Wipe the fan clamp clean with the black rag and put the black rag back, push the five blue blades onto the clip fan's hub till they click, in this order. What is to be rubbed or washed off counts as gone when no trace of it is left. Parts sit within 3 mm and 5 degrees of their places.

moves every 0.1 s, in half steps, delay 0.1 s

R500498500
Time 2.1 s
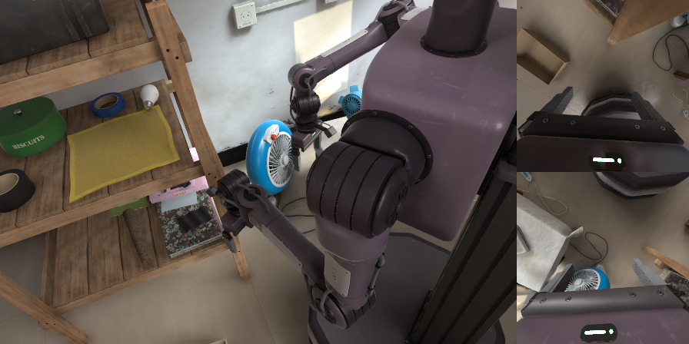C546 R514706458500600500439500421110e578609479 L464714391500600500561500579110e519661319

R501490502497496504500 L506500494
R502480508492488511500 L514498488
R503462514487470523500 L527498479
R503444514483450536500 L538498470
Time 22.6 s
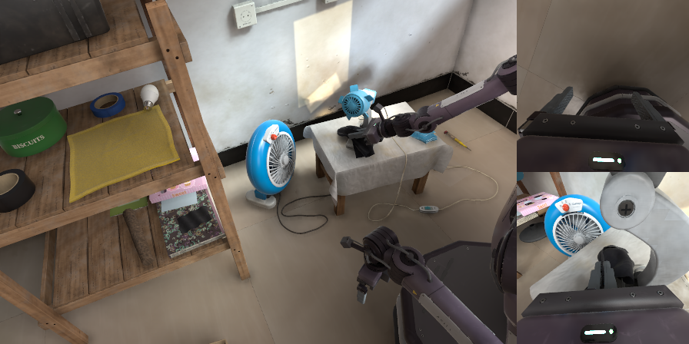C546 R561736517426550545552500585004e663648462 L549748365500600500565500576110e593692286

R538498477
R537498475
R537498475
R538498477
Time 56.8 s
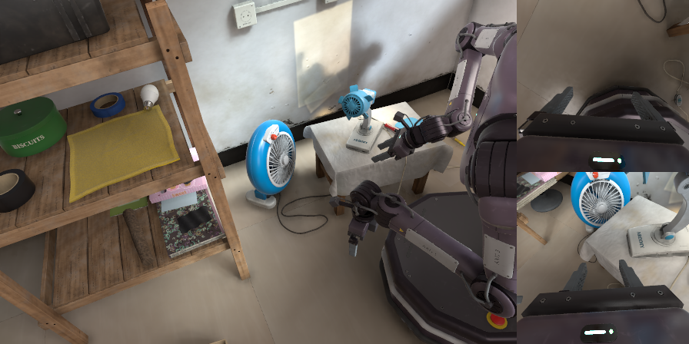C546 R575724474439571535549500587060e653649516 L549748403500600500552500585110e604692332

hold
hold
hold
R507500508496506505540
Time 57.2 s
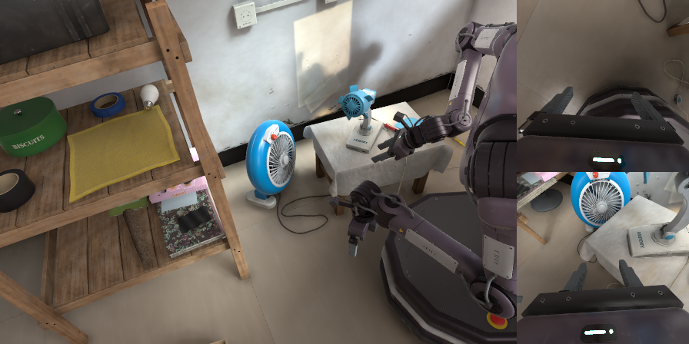C546 R575724474439571535549500587060e653649516 L548748403500600500552500585110e604692332

R511500521488516511540 L499498503501500502500
R524500539477528521540 L498492517506500506500
R536500558468538529540 L494482540513500516500
R549496574460544535533 L495468571526498531500
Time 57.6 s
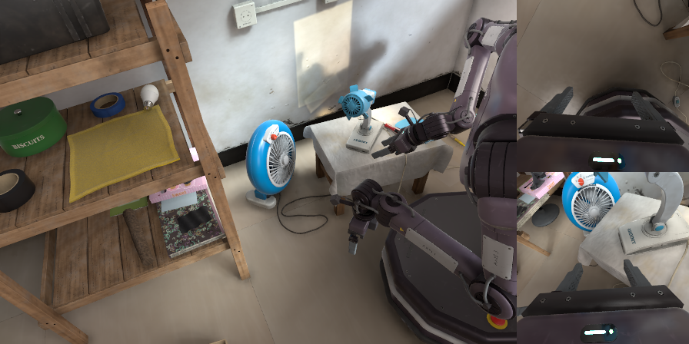C546 R579724481436568536562517577084e659647516 L548747406496600503552499585110e603692331

R559492579456546540500 L501454590539496543500
R559486571457542537500 L505452577550492541500
R555484559459534529500 L504454553558490535500e376452435
R553480555458532527500 L499448544565488531500e415458453
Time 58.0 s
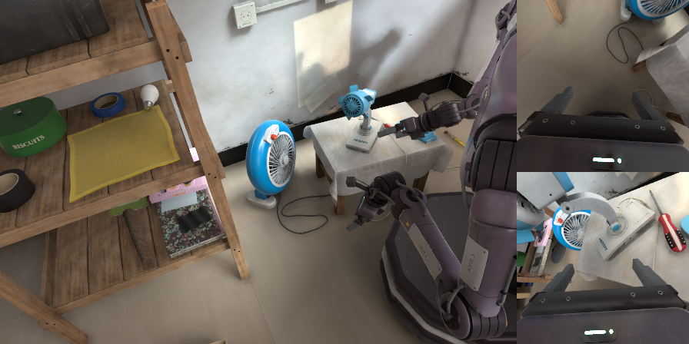C546 R591722497430561536571556542110e679633515 L548737423467589531550488586110e582688319

R560476556446534530500 L486436553574490519500e470468462
R565474556432536526500 L479422571582496504500e491474466
R562478551422538515500 L488418586582508487500e481480481
R555488547416542505500 L500424593573522472500
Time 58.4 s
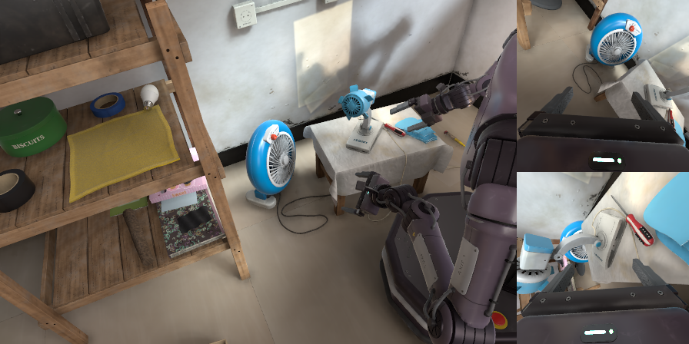C546 R604718510427562527563577493110e695615506 L545722437457556571547446570110e571680310

R549500548415550494500e539466454 L510430595561534458500
R539508551420558482500 L514436593548544449500
R531514558429566475500 L512442589532550442500
R525516564440574469500 L506444586516554437500
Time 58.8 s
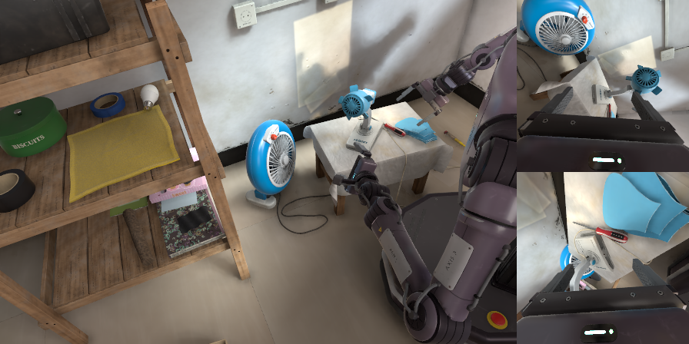C546 R614718521439579511549548427110e704607496 L548708458494527596535410528110e562679314

R518516567448580467500 L498440585498556442500
R513518566455584468500 L494432585488554452500
R509524559460588467500 L496424584481550465500
R508528548464592467500 L500424575480542479500e422430645
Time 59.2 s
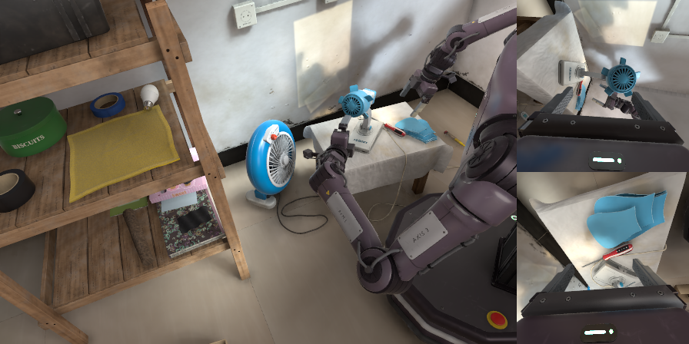C546 R618722536466594507499507400110e698613503 L547695477542522588505403522110e544678339

R506534533466596466500 L503438551482528492500
R507538517470594466500 L503460526487516498500
R505538504476584468500 L500480509495508498500
R504532498482572471500
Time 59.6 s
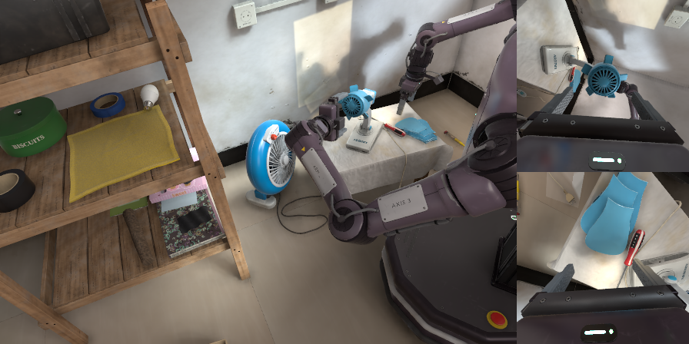C546 R619731543495600495428493431110e679625515 L548683487560528575503406533110e531665364

R504522495489550479500
R503510496495528487500 L502498499
R503502496499512494500
hold
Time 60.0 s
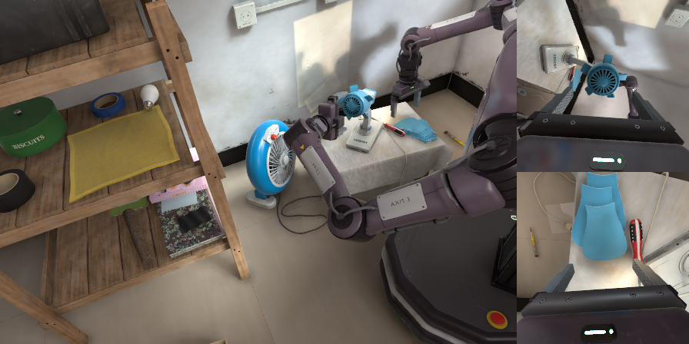C546 R620735543504599489412499452110e672629518 L548683487560528575503406533110e531665364

hold
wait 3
R497500499
hold
hold
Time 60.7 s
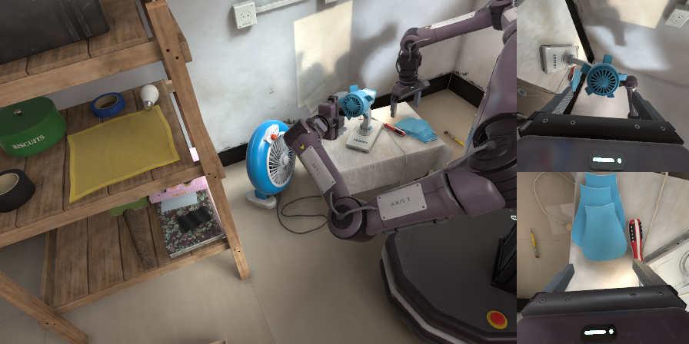C546 R619735543504599489412499452110e672630518 L548683487560528575504406533110e531665364

hold
R501514490499500503466 L508502511
R501530481499498503500 L518508524500502500500
R501534486 L527512533
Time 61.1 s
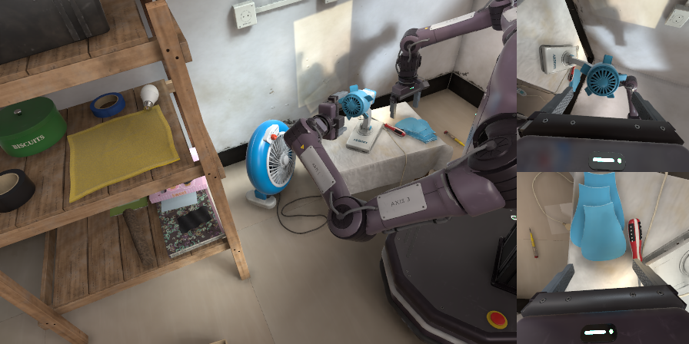C546 R619737541504599489412498452110e672630518 L549684489560528575503406533110e532665367

R501530493 L529512537
R500524496 L531512536
R500518496 L528510530
R501512497 L519506522
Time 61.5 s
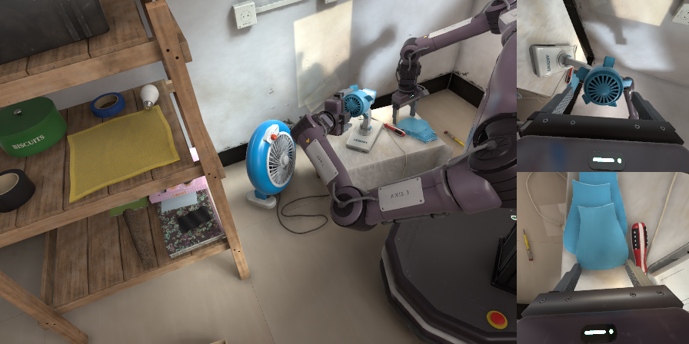C546 R619743540503599489413498451076e670632518 L555687496561528574504406533110e534665372

R502506499 L514504513
L507502505
R503500501
R515500506
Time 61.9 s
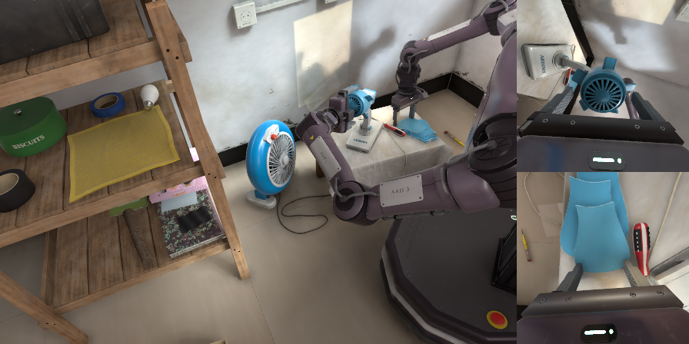C546 R619745540503599489413498451076e670633518 L558688500560528574504406533110e536666375

R525500512
R521500509
R508498502
R500494500
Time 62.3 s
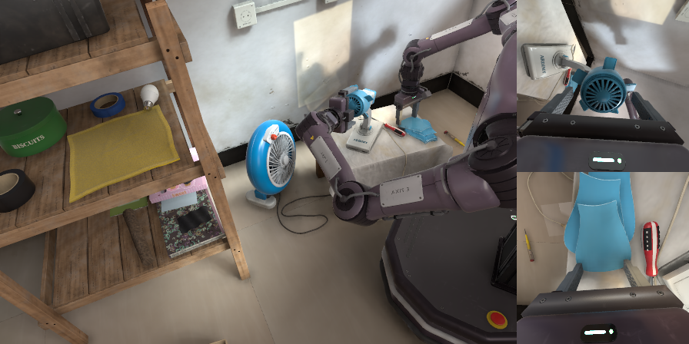C546 R623746542503599489413498452076e672632517 L558688500560528575504406533110e536666375

R498488501502500499534
hold
hold
hold
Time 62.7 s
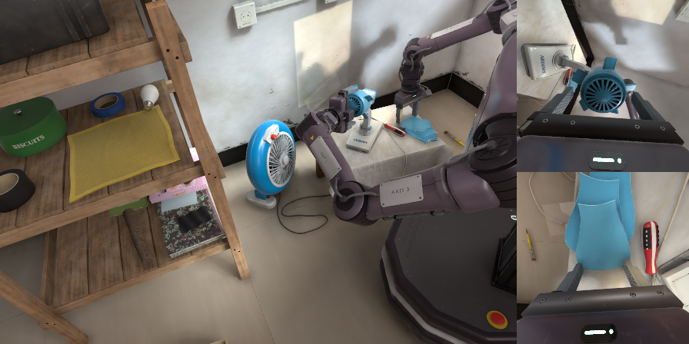C546 R623744542504599490413498452083e672632517 L558688500560528575504406533110e536666375

L500498500
hold
hold
R498500496 L501498497
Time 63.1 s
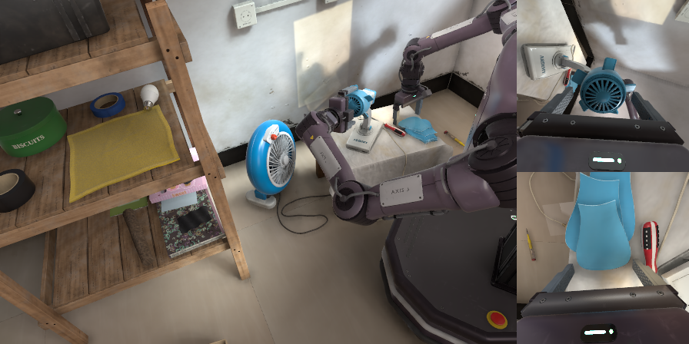C546 R623744542504599490413498452110e672632517 L558688500560528575504406533110e536666376

R499504494
R500506496
R501506497
R501504497
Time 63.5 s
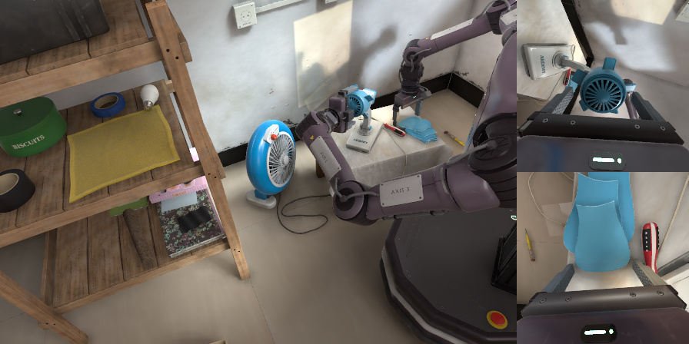C546 R623746541504599490413498452110e671633517 L558688500560528575504406533110e536666376

hold
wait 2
R502498499
R502498499500500500486 L501498497500502500472
hold
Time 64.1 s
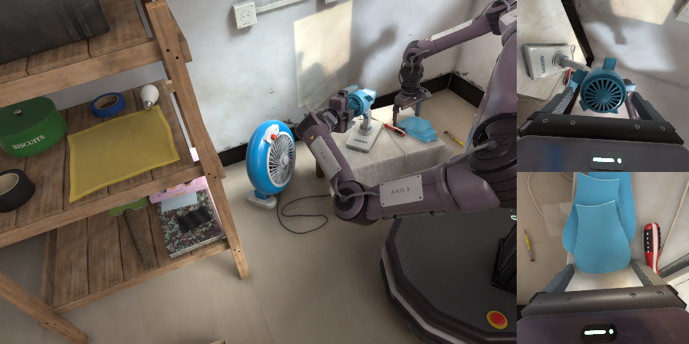C546 R623746541504599489413498452110e671633517 L558688500561528574504406533110e536665376

hold
hold
hold
hold
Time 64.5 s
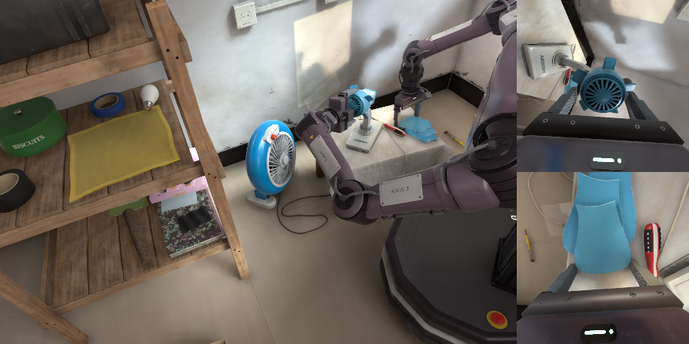C546 R623746541504599489413498452099e671633517 L558688500561528574504406533086e536665376

R502498499500500500496
hold
L500498500500500500495
R501496497501500502490 L500498500500500500490
hold
R500498500500500500500
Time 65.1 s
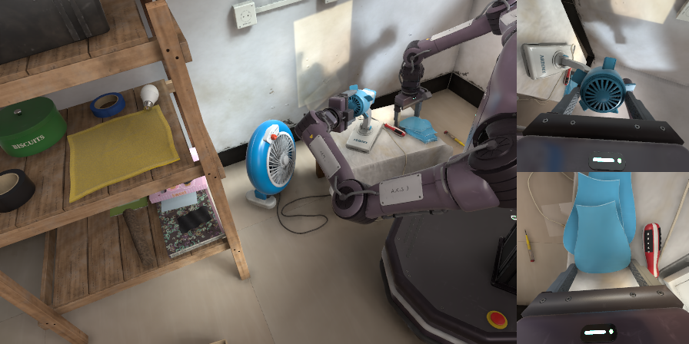C546 R623746541503599489413498451099e672632517 L558688500561528574504406533086e536665376

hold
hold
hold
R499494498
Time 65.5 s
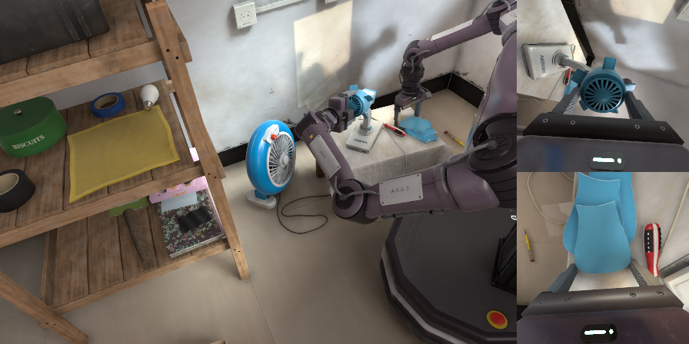C546 R623746541504599489413498452098e672633517 L558688500561528574504406533085e536665376

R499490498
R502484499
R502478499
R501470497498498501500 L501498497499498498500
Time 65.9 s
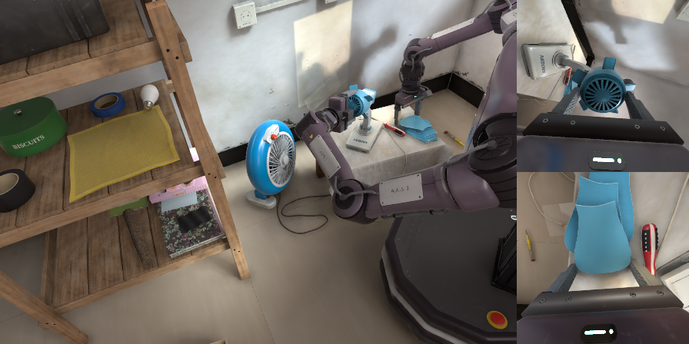C546 R623743541503599489413498451099e673631517 L558688500561528574504406533085e536665376

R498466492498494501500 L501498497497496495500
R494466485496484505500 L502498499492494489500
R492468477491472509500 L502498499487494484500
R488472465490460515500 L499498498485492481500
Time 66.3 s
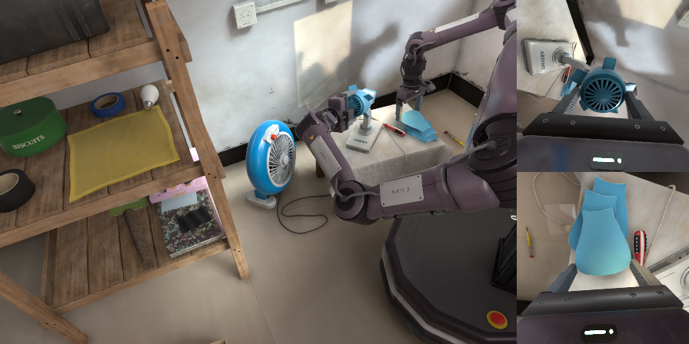C546 R622736538501599486420492441099e676628516 L558688500561528574495408539085e537666376

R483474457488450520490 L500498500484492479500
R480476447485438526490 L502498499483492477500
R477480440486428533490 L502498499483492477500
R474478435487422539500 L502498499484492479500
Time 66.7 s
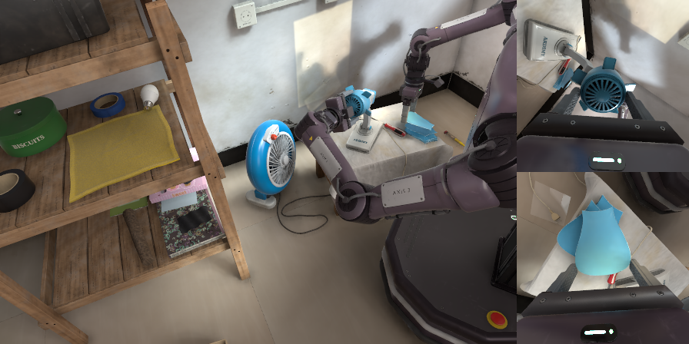C546 R617731527491596474458473413098e680626515 L558688500561528574478416550085e538667377

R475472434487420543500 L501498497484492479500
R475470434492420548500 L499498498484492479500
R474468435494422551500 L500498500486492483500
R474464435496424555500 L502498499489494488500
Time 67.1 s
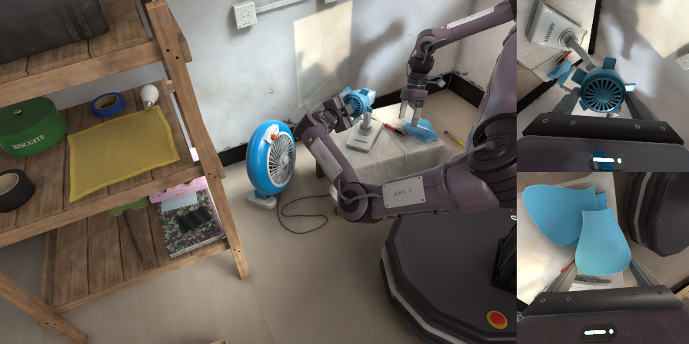C546 R612725512478588458527464411098e684623513 L558688500561528574462428558085e540669378

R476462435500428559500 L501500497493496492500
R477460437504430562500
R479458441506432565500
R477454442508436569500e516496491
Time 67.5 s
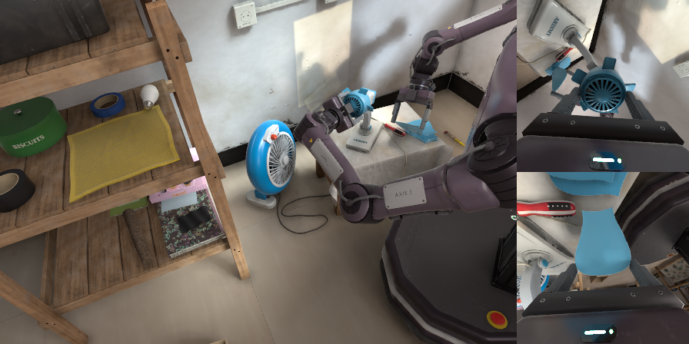C546 R606717498466576444580492441098e688620511 L558688500561528574459431559085e540669378

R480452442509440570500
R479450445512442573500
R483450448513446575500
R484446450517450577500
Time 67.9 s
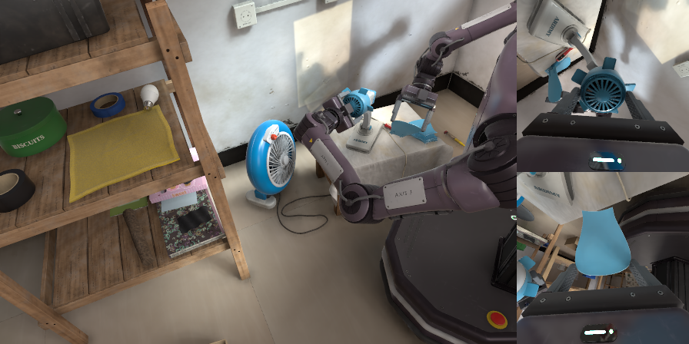C546 R602707488457562434590538477098e691619509 L558688500561528574459431559085e540669378

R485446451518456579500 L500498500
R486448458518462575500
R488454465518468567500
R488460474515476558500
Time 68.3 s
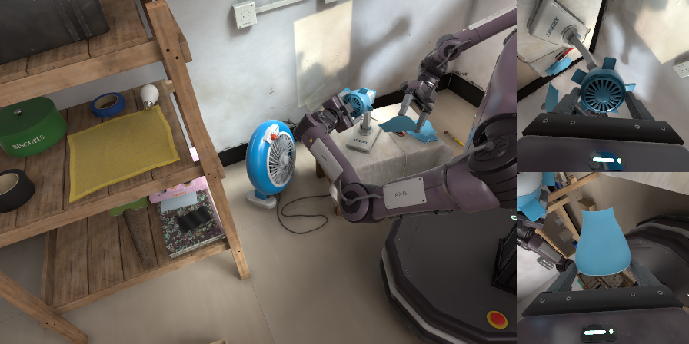C546 R599695477449542425550585514098e694615507 L558688500561528574459431559085e540669378

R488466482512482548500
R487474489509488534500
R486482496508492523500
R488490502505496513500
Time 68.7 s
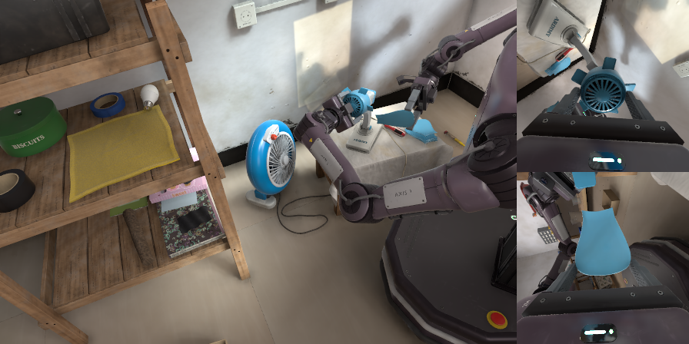C546 R596689475446533423523594525098e694615506 L558688500561528574459431559085e540669378

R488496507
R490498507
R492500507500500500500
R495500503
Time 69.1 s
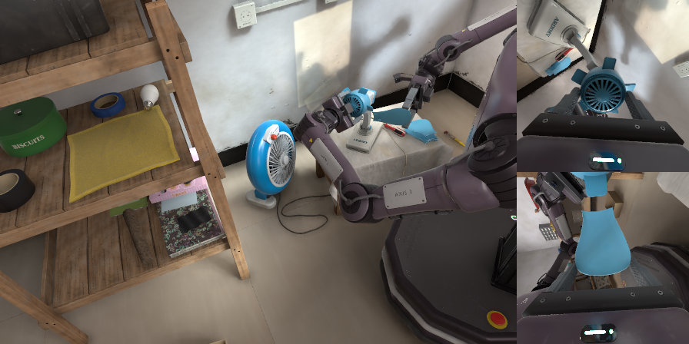C546 R594689476446533423520595525098e693616507 L558688500561528574459431559085e540669378

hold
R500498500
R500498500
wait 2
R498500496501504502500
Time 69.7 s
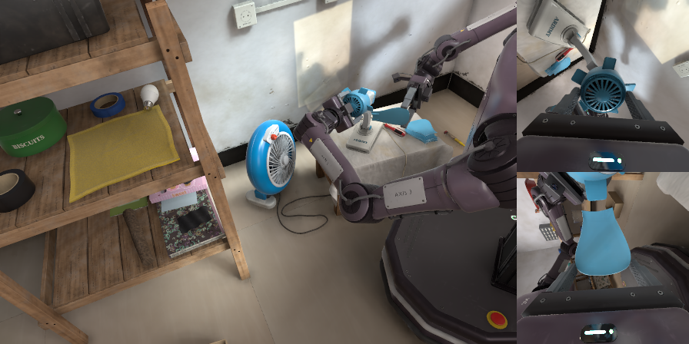C546 R593689477446533422520595525098e693616508 L558688500561528574459431559085e540669378

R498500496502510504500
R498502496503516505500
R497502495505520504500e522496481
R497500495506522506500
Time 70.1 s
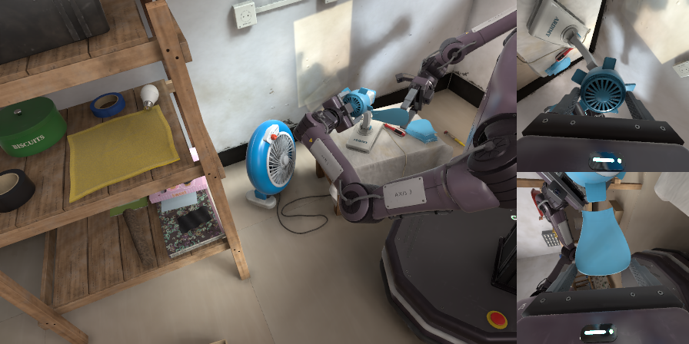C546 R592689476437532430520595525098e696615505 L558688500561528574459431559085e540669378

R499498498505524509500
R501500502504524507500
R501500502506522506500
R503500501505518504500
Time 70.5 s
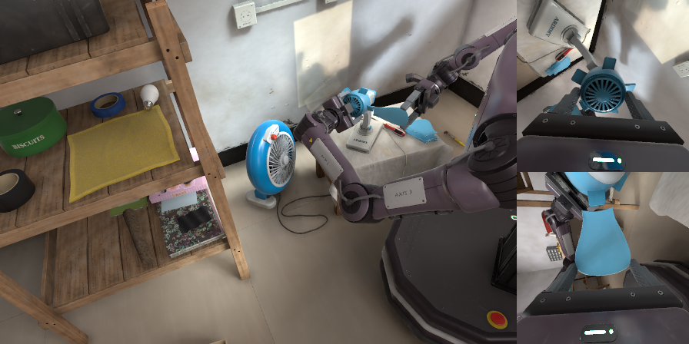C546 R592689476424531443520595525098e701612500 L558688500561528574459431559085e540669378

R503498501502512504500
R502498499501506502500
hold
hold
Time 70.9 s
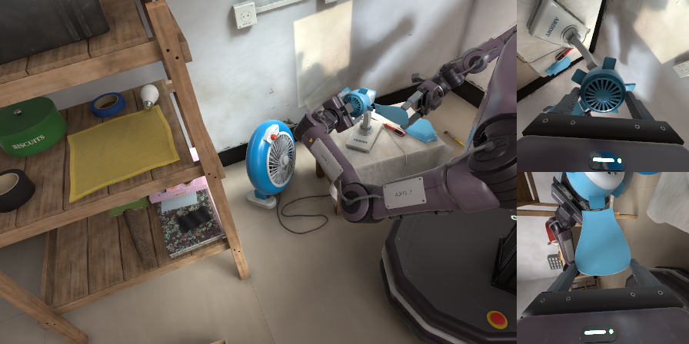C546 R592690477420531448520595525098e702611499 L558688500561528574459431559085e540669378

hold
R499498498500498500500
R496498502
R495500503
R493500504
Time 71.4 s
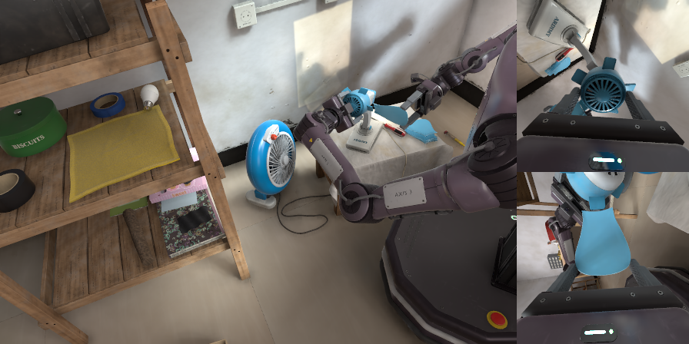C546 R592690477420530448520595525098e702611499 L558688500561528574459431559085e540669378

R493498504
hold
hold
hold
R493498504
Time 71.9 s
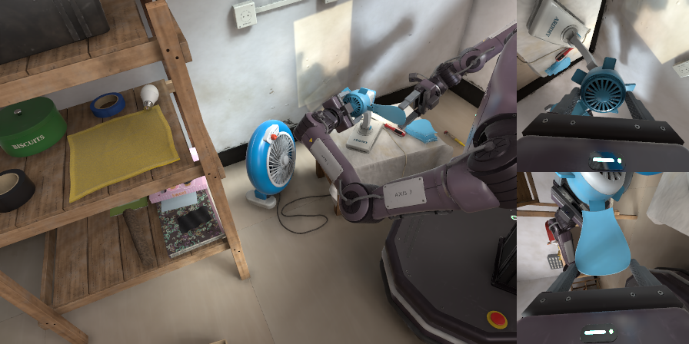C546 R591690478420530448520595525098e701612500 L558688500561528574459431559085e540669378

R486498508 L501500497
R487500509 L505500497
R491500512 L509500495
R491498509 L512500493e497500495
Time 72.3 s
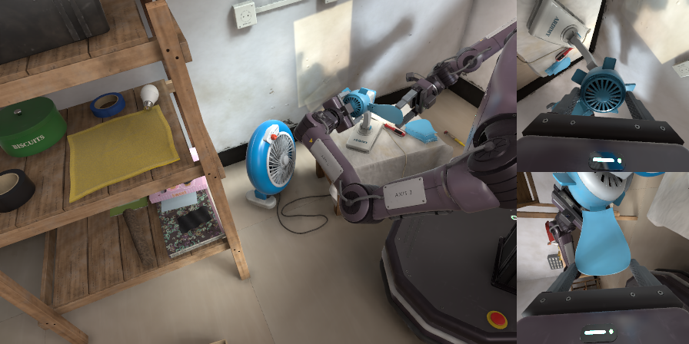C546 R589690480421531447520595525098e700613502 L558688500561528575459431559085e540669378

R491498512 L520500491e499502494
R492500514 L525500491
R488500516 L528502489
R487498514
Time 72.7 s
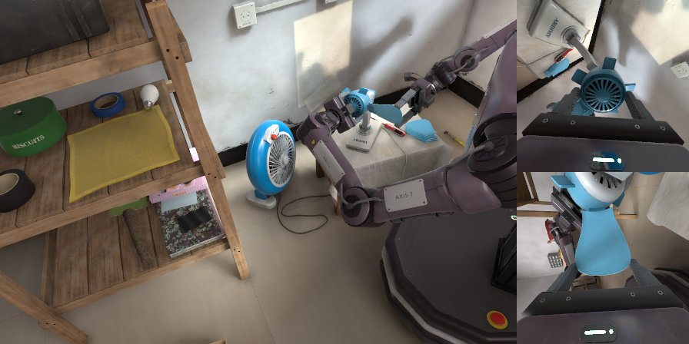C546 R589690480422530445520595525099e699613503 L558688500558528577458430557085e541671375

R487496509504506503500
R490494503 L515500494
R492494498 L506500499
R494494494 L500498500
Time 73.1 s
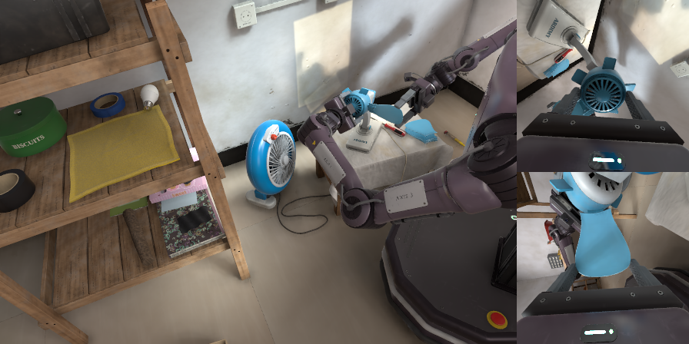C546 R589690481422531446521595524098e699613502 L558688500558528576458430558085e540671376

R500494491 L496498500
L496498500
R503494494
hold
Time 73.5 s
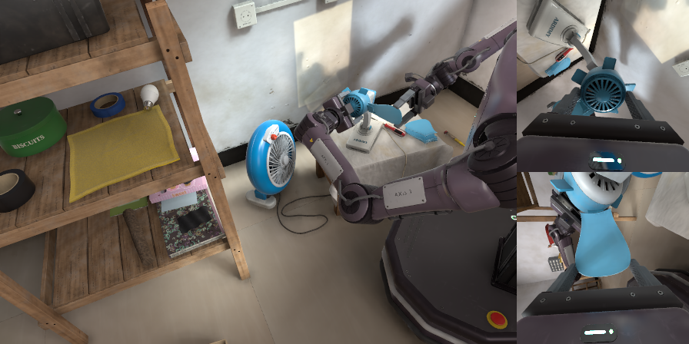C546 R588690480420531449522595523098e700613502 L558688500561528575459430559085e540669377

hold
R503496494505496504512
hold
hold
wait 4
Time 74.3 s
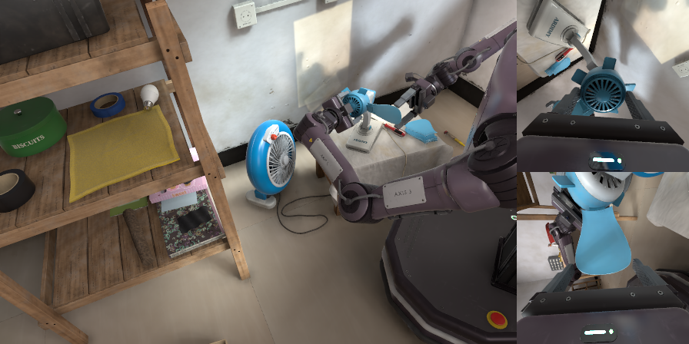C546 R588689479420531448520595525110e700613502 L557688500561528574459431559085e540668378

hold
hold
R503498501 L502498499
R505496502 L504498498
R508496502
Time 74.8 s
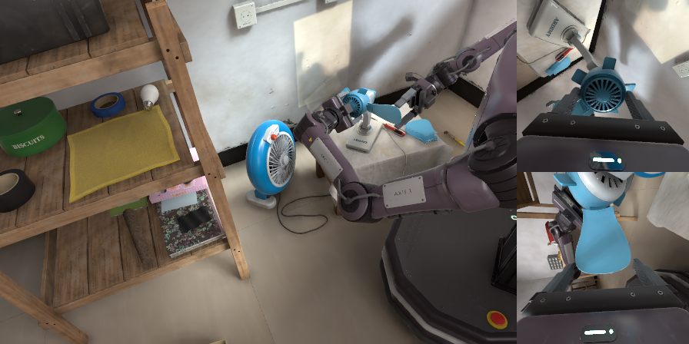C546 R589689480420531448520595525110e700612501 L558688500561528574459431559085e540668378

R512494505
R516492509 L501498497501502502500
R517492511 L501498497502502504500
R520494512498502496500 L502498499506502506500
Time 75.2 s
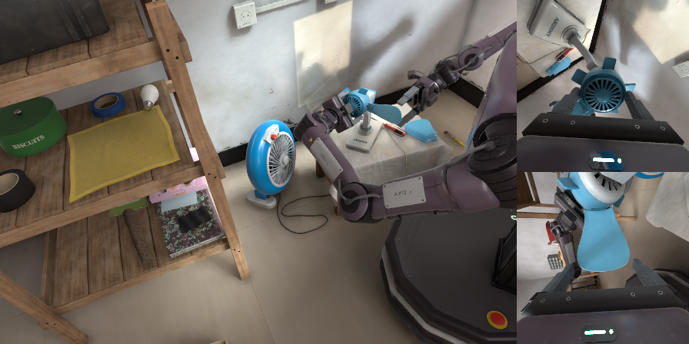C546 R591688482420531448520595525110e702611499 L558688500561528574460430559085e540668378

R522498515495504491500 L501498497507504510500
R520506521489506483500 L501498497509504513500
R520518524480510472500 L502500499513506516500
R517530527472518461500 L500500500515508519500
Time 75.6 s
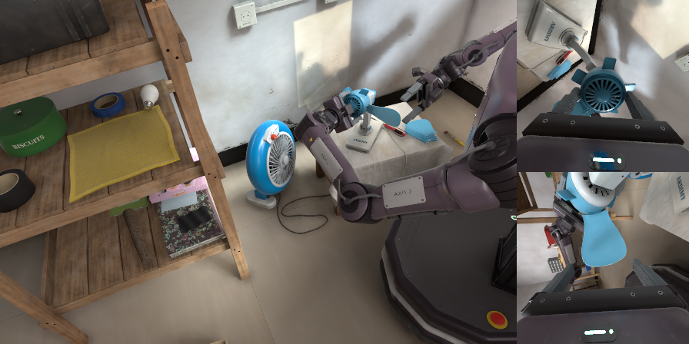C546 R596689486422535449530594518110e704609497 L558688500561528574467423555085e539668377

R514540531466526450500 L501500497516508521500
R513550536461532441500e491518512 L501500497517508523500
R512558539458540434500 L502500499517508523500
R513560541458548432500 L502498499517508523500
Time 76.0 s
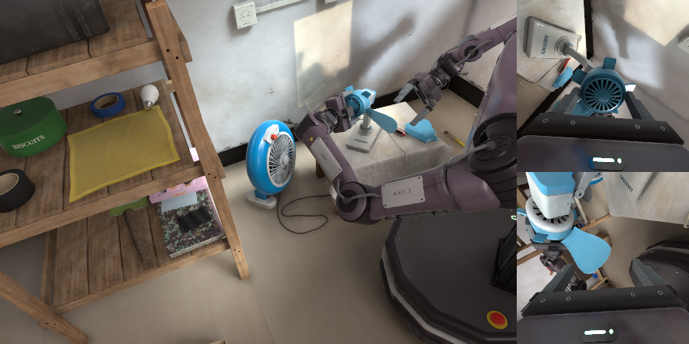C546 R599699494429552453565574483110e702611500 L558688500560528575484413546085e537667376

R516558542461554432500 L501498497518510524500
R517554543463560436500 L501500497520510524500
R520552546466562437500 L500500500517508523500
R523550547469566439500 L502498499517508523500
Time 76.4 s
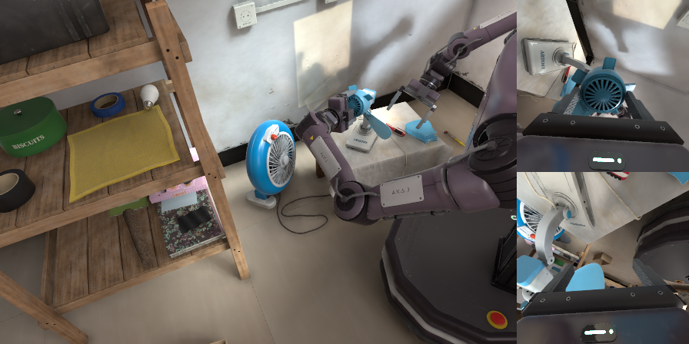C546 R603712503442572462573525436110e697614504 L558688500561528575503406533085e536666376

R524546548475570441500 L502500499518508524500
R527542549478574443500 L501500497518510524500
R529538553482578446500 L501500497517510523500
R530534554486580449500 L499500498517508523500
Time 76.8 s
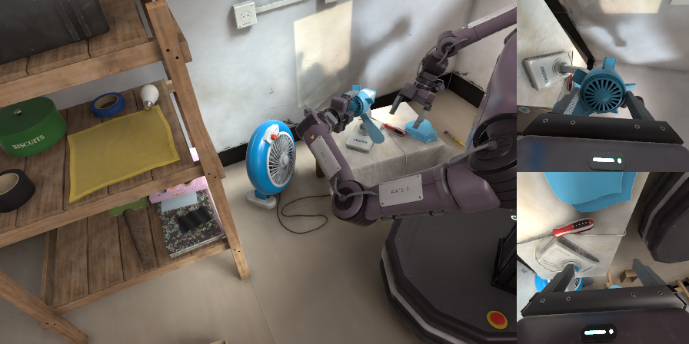C546 R609723515460588473529484406110e692618508 L558688500561528574522404518085e535665375

R531532554489582451500 L502498499517508523500
R533528553494584455500 L502498499517508523500e488486499
R533524553500584459500 L502498499517508523500
R530518552503580464500 L501500497516508521500
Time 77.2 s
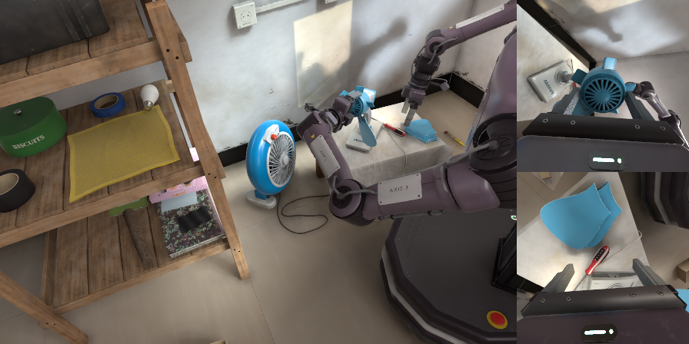C546 R615729525478596484469477408110e687621512 L558688500560528575537407505085e533663374

R528512544507570471500 L501500497512506518500
R524508535508558477500 L499498498509506513500
R518504529507546483500 L502498499508504511500
R512502518506530490500 L502498499505502509500
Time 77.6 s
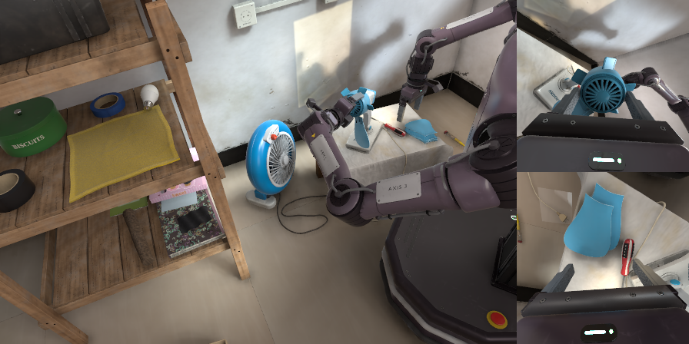C546 R621733536497600496419495441110e681625515 L557688500560528575550414492085e532662374

R507500510506518494500 L501498497502502504500
R504498503503508496500
L502498499
R500498500
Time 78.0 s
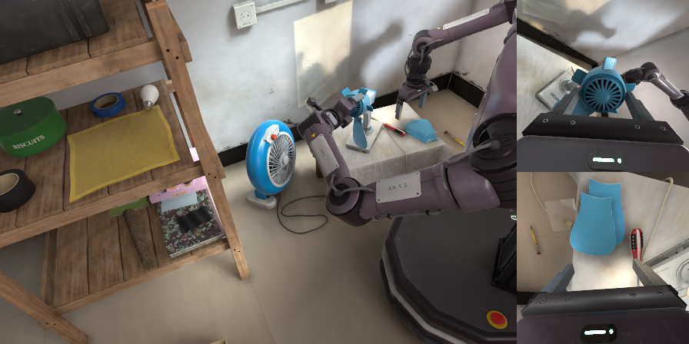C546 R623733538501600498413500451110e680625515 L558688500560528575552415490085e532661374

hold
R502502499500502500500
R515516494497512499500
R528532489496524500500 L502498499501500502500
R535538488495530498500
